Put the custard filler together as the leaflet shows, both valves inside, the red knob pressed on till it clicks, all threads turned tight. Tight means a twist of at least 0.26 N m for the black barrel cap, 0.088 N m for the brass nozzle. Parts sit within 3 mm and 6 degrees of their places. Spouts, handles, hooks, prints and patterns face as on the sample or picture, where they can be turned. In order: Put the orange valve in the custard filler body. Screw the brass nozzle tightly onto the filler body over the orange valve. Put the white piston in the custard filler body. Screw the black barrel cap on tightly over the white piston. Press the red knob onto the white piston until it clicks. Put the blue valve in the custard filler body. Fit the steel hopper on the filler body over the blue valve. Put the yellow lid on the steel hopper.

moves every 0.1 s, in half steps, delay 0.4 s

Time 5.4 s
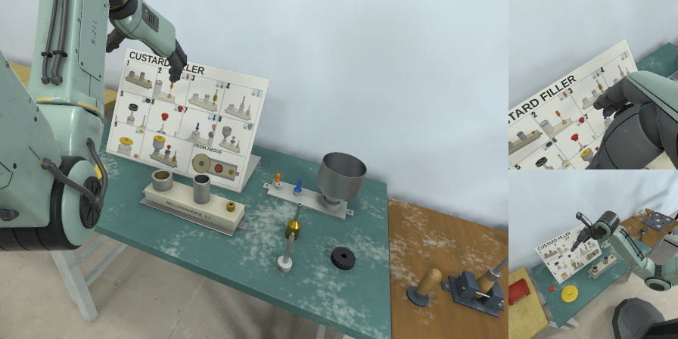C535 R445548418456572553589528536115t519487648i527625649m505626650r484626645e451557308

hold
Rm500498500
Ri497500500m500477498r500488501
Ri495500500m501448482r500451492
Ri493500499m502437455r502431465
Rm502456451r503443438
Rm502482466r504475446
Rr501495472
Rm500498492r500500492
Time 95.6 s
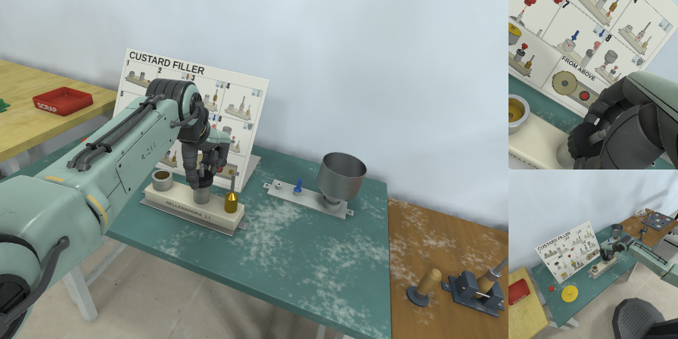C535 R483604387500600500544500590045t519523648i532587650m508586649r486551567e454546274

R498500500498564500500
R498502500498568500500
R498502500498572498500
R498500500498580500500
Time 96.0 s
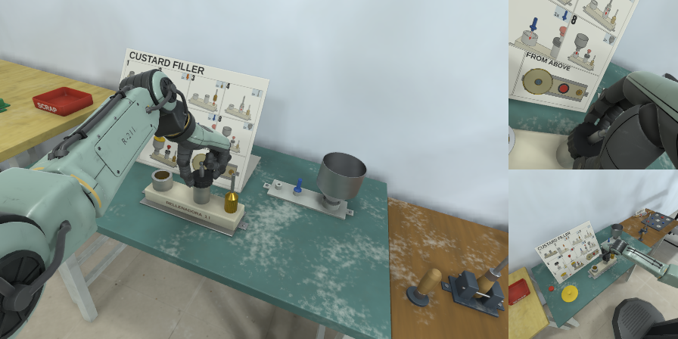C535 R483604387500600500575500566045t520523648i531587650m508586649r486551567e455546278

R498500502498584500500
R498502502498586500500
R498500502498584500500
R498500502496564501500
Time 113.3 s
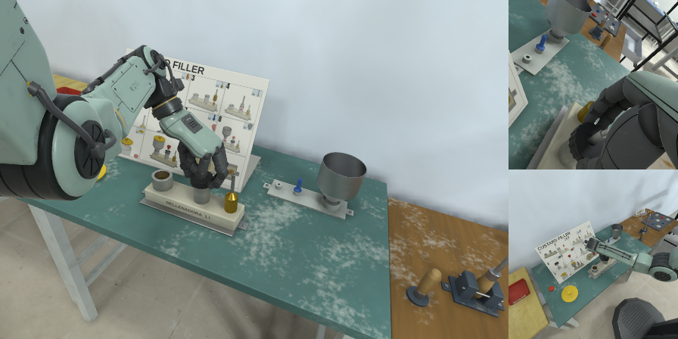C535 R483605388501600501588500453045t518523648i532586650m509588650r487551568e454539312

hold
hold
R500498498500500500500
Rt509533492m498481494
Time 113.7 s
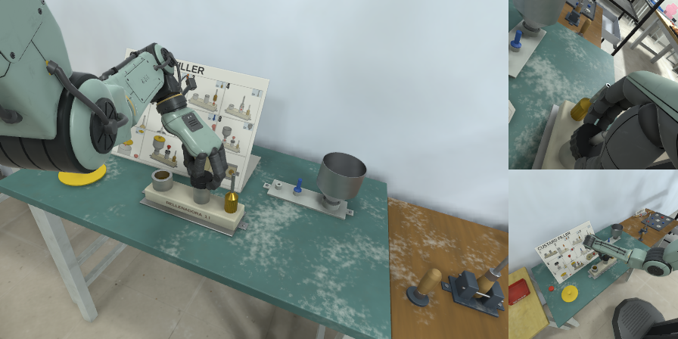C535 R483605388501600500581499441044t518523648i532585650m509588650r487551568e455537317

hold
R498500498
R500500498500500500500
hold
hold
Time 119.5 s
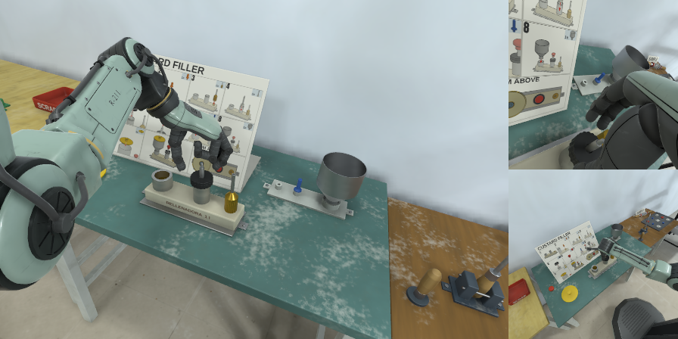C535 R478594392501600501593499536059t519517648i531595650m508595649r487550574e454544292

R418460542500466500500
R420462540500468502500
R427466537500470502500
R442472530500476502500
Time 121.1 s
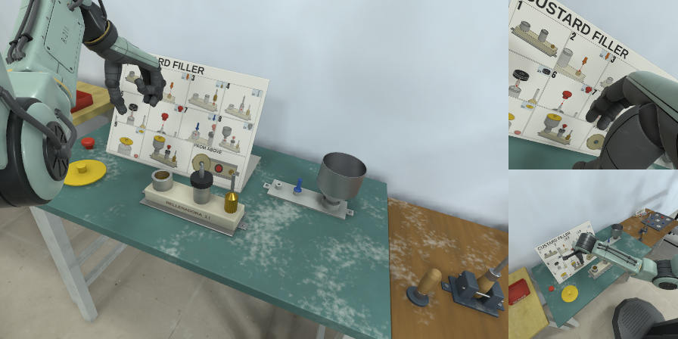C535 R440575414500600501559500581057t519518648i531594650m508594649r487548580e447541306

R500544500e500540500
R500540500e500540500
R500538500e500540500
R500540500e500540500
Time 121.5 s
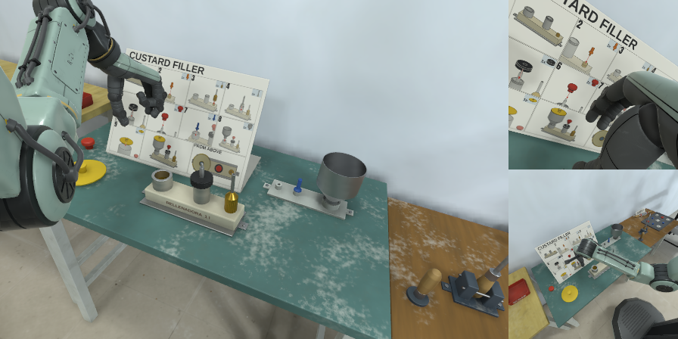C535 R440584414500600501559500581057t519518648i531594650m508594649r487548580e447549306

R500540500e500540500
R500540500e500540500
R500538500e500540500
R500538500e500540500
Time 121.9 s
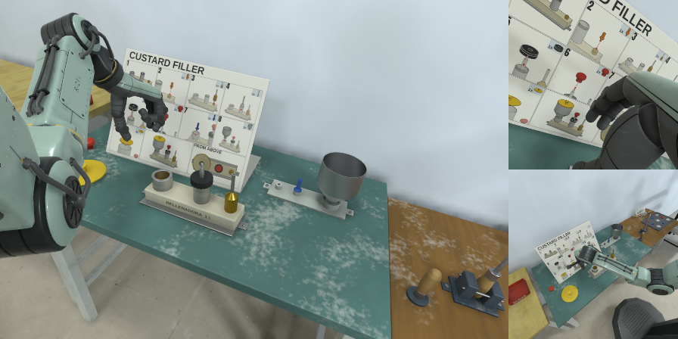C535 R440595414500600501559500581057t519518648i531594650m508594649r487548580e447560306

R500538500e500540500
R502540500e500540500
R502540500e500540500
R500538498e500540500
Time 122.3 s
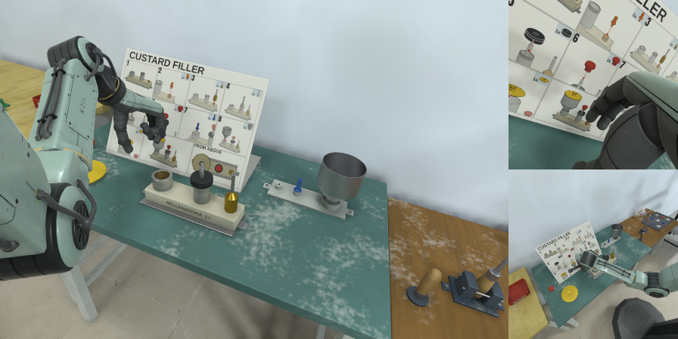C535 R440604414500600501559500581057t519518648i531594650m508594649r487548580e447569306

R500528498e498540502
R500516500e498528502
hold
hold
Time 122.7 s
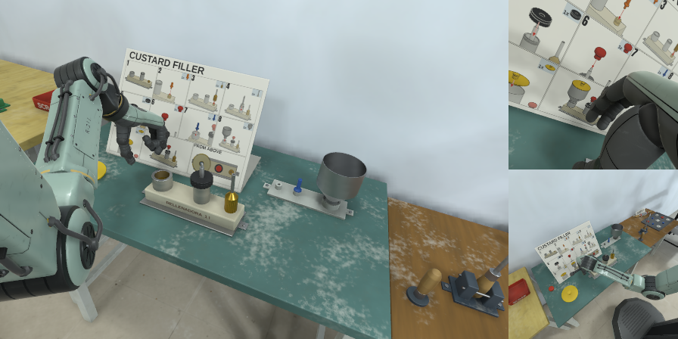C535 R440612414500600501559500581057t519518648i531594650m508594649r487548580e447576306

hold
R500502500
hold
R494500503500498500500t500502500i500497500m500498500
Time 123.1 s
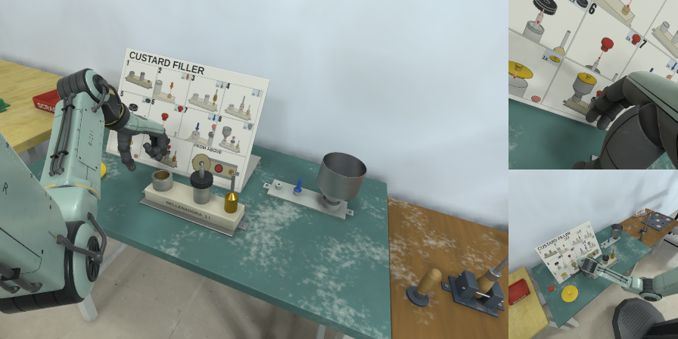C535 R440616414500600501559500581057t519518648i531594650m508594649r487548580e446582306

R481496507500492500500i500499500m500500501
R464494514500486500500t501510499i499495499m500496499r500500498
R443490524500478500500t500501500i500498500m500498500r500501500
R426488531500470500500t500504500i500497500m500497500r500501500
R417486536500466500500t500497501i500501501m500500501r500500501
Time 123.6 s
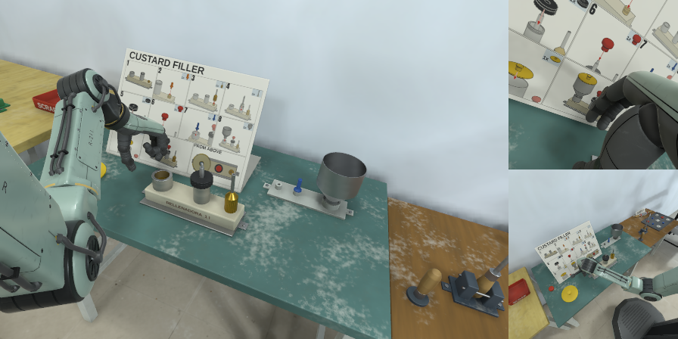C535 R440616414500600501558500581056t519518648i531593650m508594649r487548580e446582306

R413486539500466500500t500499500i500501500
R411486539500464500500t500498500
R413488539500464500500
R414488543500464500500
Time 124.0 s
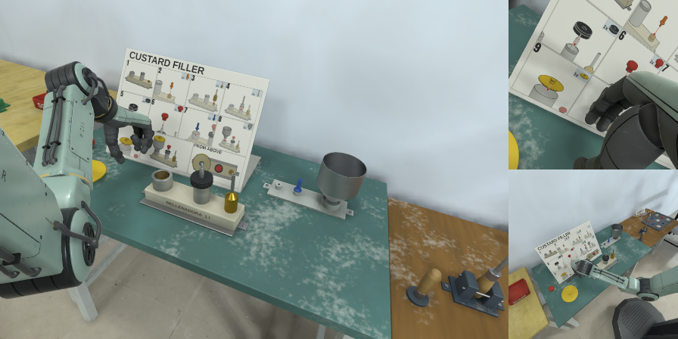C535 R428613419500600501544499590049t520523648i531590650m508591650r487549579e443580311

R417492547500464502500
R424496552500464502500
R434502556502466502500
R454510561502468502500
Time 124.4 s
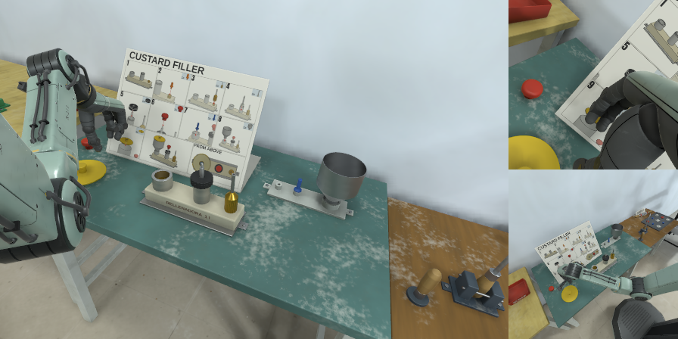C535 R406610429501600500515500599050t520521648i531591650m508591650r487549580e435573323

R472518560500470502500
R489524544501478504500
R500526524501486504500
hold
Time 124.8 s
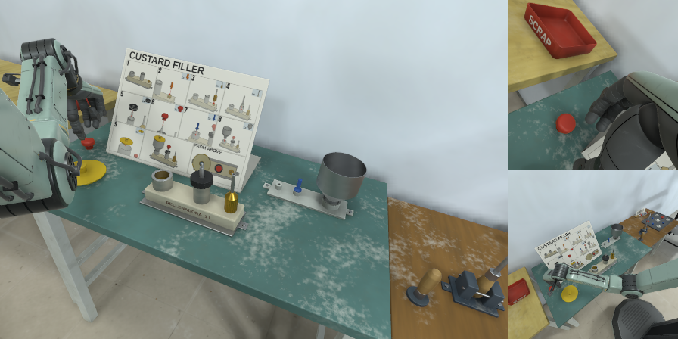C535 R390610441502600500488500599050t520521648i531591650m508591650r487549580e430564335

R502504502502498502500
hold
hold
hold
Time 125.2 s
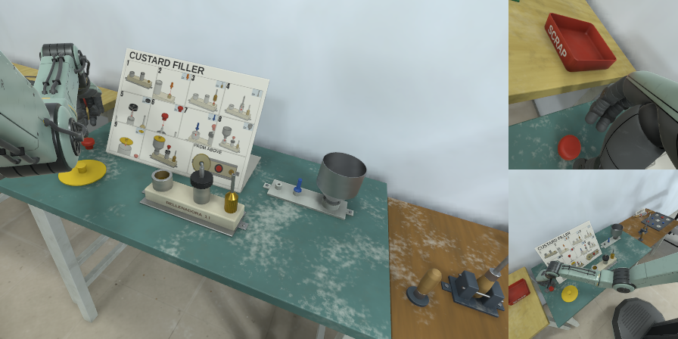C535 R387615449501600499474501596051t520521648i531591650m508591650r487549580e430559341

R496514499
R491528497
R491538497
R492540499t500501500i500499500m500498500
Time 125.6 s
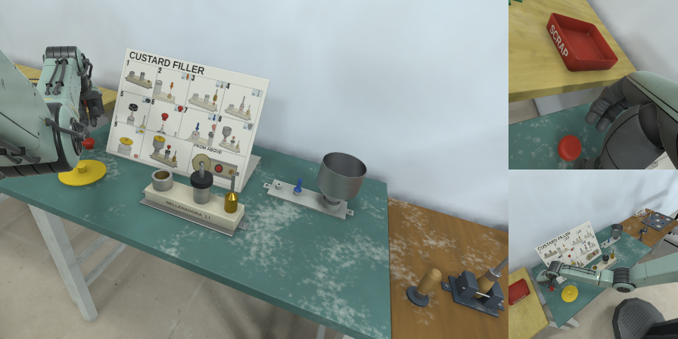C535 R387615449500600500473500596051t520521648i531591650m508591650r487549580e430559341

R494532499500498500500t500505500i500496500m500495500
R498520498m500495500
R500510498t500504500i500496500m500495500
Rt500503500i500496500m500495500
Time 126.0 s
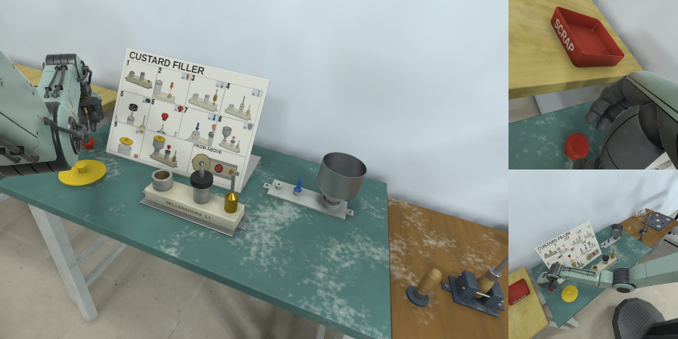C535 R386621449500600500473500596051t520521648i531591650m508591650r487549580e429558341

R500500500t500503500i500496500m500495500
R500500500500502500500t500503500i500496500m500494500
Rt500504500i500496500m500494500
R500500500i500496500m500494500
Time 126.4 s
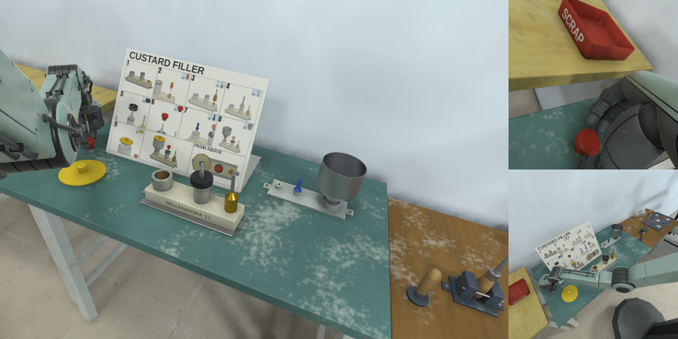C535 R385626449500600500472500596040t520526648i531586650m508585650r487549580e429558341

Rt500499500i500496500m500499499
Ri500496500
Ri500496500
Rt500503500i499500500m500499500
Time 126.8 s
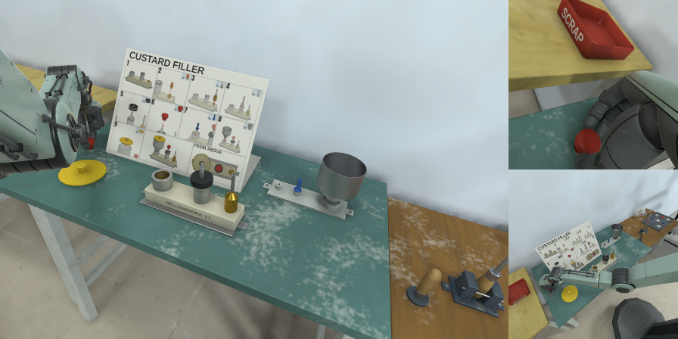C535 R385626449500600500473500596032t520529649i531581650m508579650r487549580e429558341

Rt500509498i499499499m500496499r500500498
Rr500500496
Ri500497499
Rt500508499i500495499m500496499r500500496
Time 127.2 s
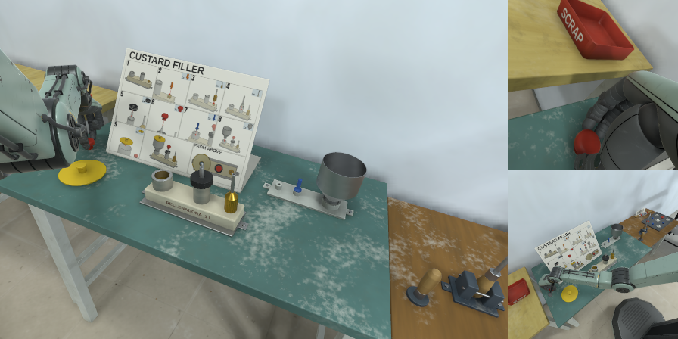C535 R385626449500600500473500596031t520527649i531577650m508578649r487549580e429558341

Rt501510498m500495498r500500497
Rr500500497
Ri499495499m499494498r500501497
R500498500r500501497
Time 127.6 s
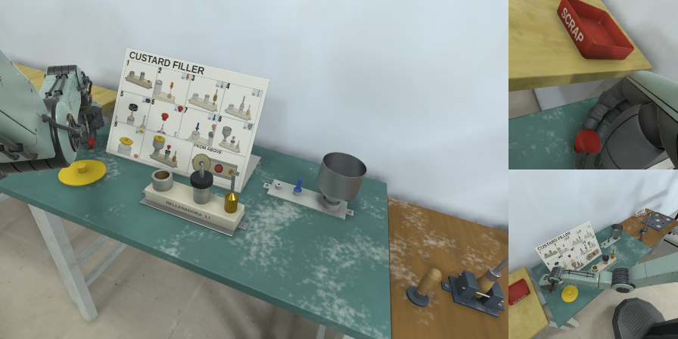C535 R385626449500600500473500596029t520530648i530578650m508577650r487549576e429558341

R500484498500502500500
R501468496500506498500t500510498r500501497
R509452484502512498500
R517442469502516498500t500511498r500501498
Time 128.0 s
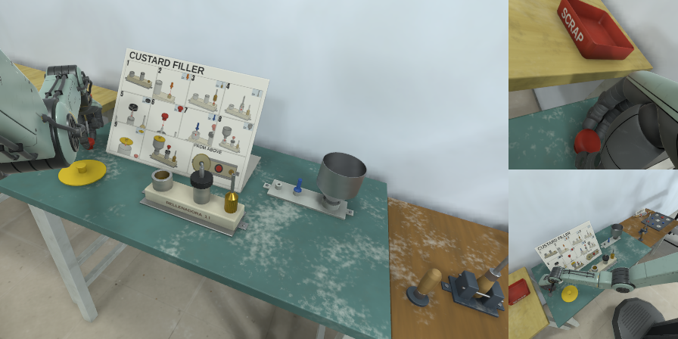C535 R385626449500600500473500596028t520530648i531578650m508577649r487549572e429558341

R531444454500518498500t501513497i500494498m500494498r500501499
R542448448500518498500t501514497i499493498m500493498
R556456446500520498500t501515497
R572460445498522498500
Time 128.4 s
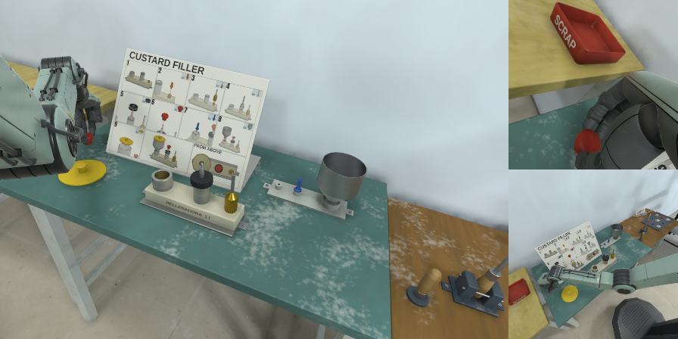C535 R387618446501600501479499598028t520530648i530577650m508577649r487550569e429563336

R586464447498522498500m500493497
R591466448498522500500
R595470449496522501500
R596474453496520499500
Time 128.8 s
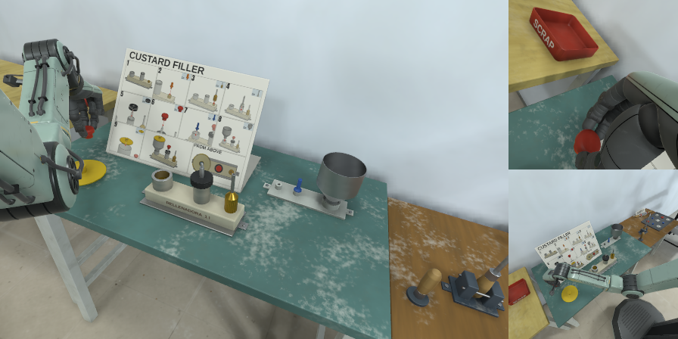C535 R397607435502600502494498600027t520531648i530577650m508576650r487551568e435571325

R596476453498520498500
R596476453498520500500
R597476451498520500500
R597478451498522498500
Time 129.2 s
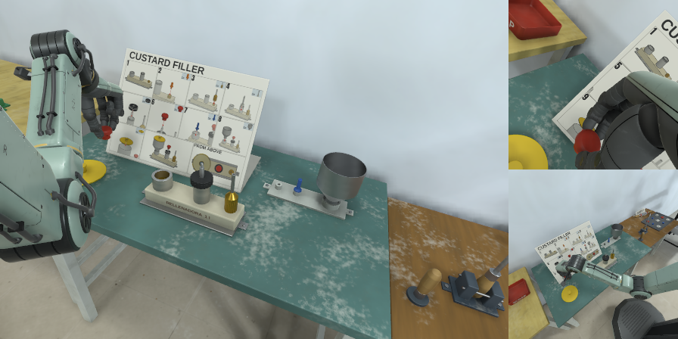C535 R414600425501600501509499600027t520531649i530577650m508576650r487551568e440576318

R595478449498522498500
R593476450498520498500
R595476447498520500500
R595478447498522500500
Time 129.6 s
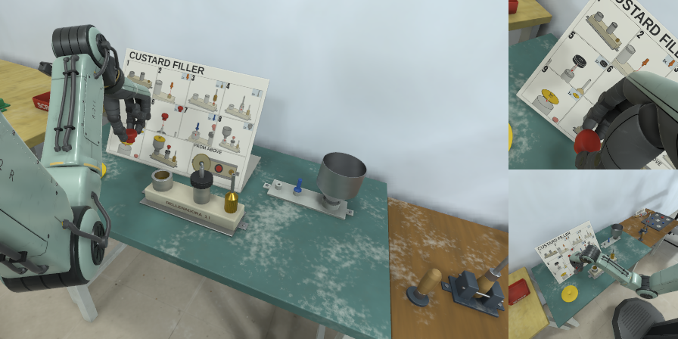C535 R438594412500600501526499597027t520531649i530577650m508576650r487551568e449581308

R595476449498522498500
R593478450498520498500
R583482453500518498500
R571488462500518498500
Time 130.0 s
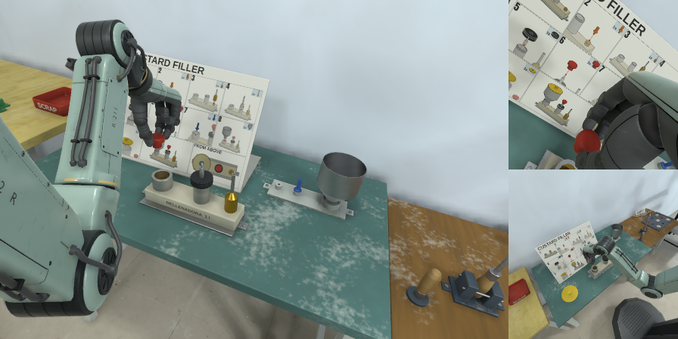C535 R456589403500600500539500592027t520531649i530577650m508576650r487551568e453583304

R550498473498514498500
R530510485498510498500
R513514494500506498500t500512498i500494499m500494498
Rt499510498i500496499m500495498
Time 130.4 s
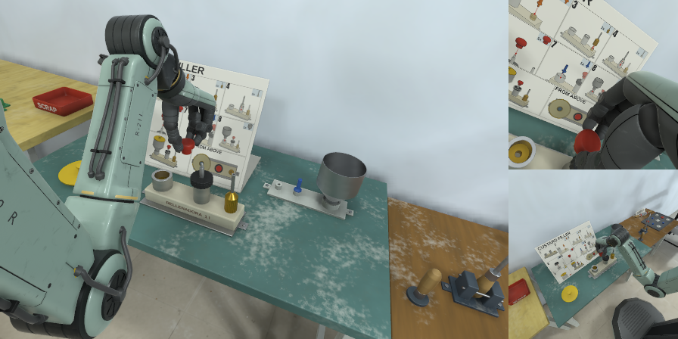C535 R477584390500600501554500584027t520531649i530577650m508576650r487551568e458584298

R500502500
Rt500510498
hold
R500502500
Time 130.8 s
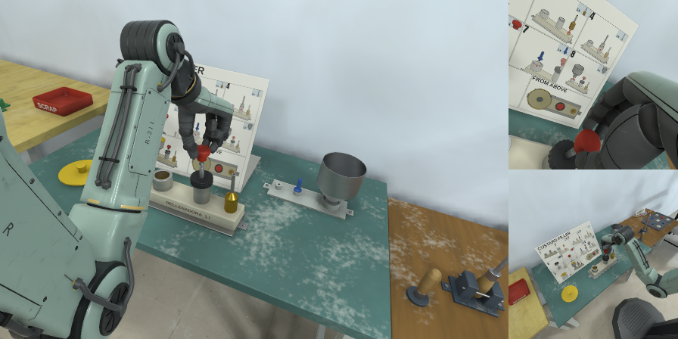C535 R483585387500600500560500580027t520530649i531577650m508576650r487551568e458585296

R500504502
R502506502
R502508500
R500508500
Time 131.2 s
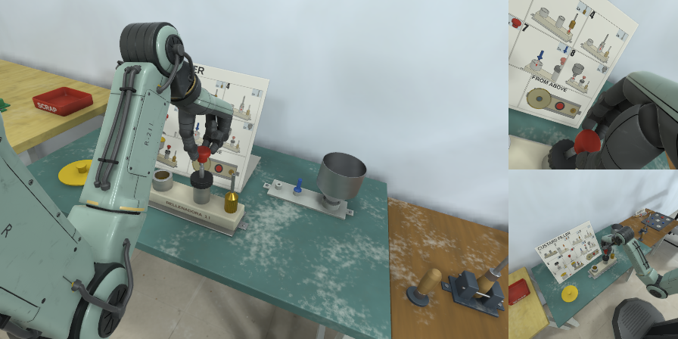C535 R483586387500600500560500580028t519530649i531577650m508577650r487551568e458585296

R500508500
R500510500
R500512500t502511498m500494498
R500498500t502513497i499495498m500493497
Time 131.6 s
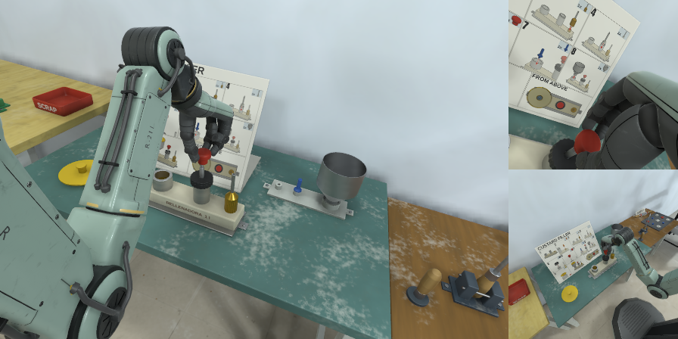C535 R483587388500600500560500580028t519530649i531577650m508577650r487551568e458585295

R500498500i499495499
hold
Rt501512497
hold
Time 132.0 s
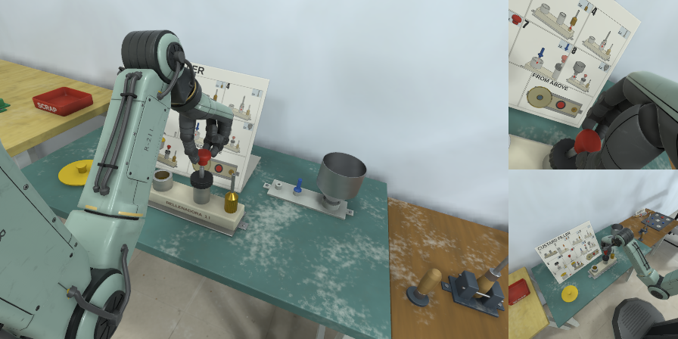C535 R483588388500600500560499580027t519530649i531577650m508577649r487551568e458585295

hold
Rt500510498i499495499m500495498
R498496498
R498498498
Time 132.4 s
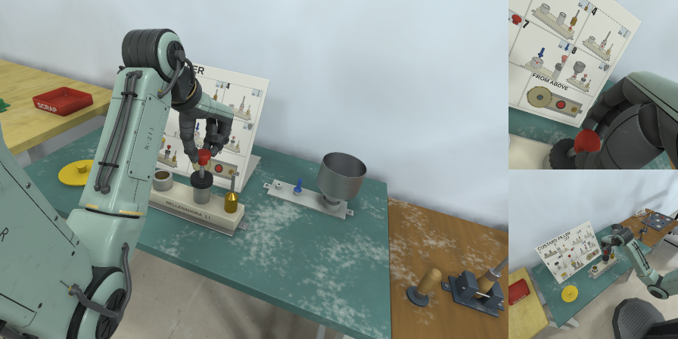C535 R483588388500600500560500580027t520530649i531577650m508577649r487551568e458585295

R500504498
R500510500
R500510500
R500510500
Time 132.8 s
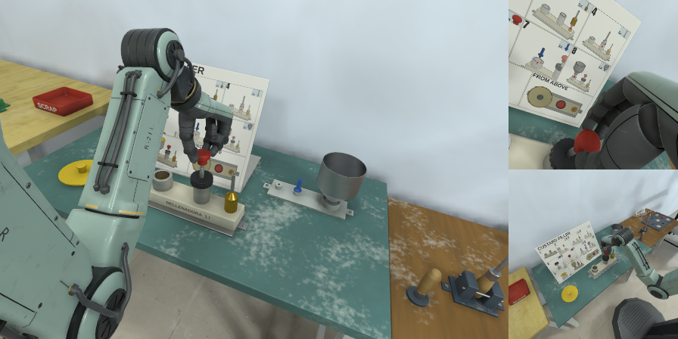C535 R483587387500600500560500580028t520530649i531577650m508577649r487551568e458585295

R500510500
R500510498
R500510498
R500500500t501512497m499494498
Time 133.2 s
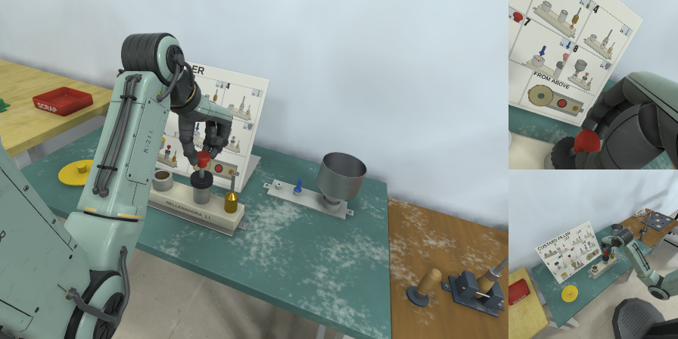C535 R483590387500600500559500580028t520530649i531577650m508577649r487551568e458585293

Ri499494498
Rm500493498
hold
Rm500494498
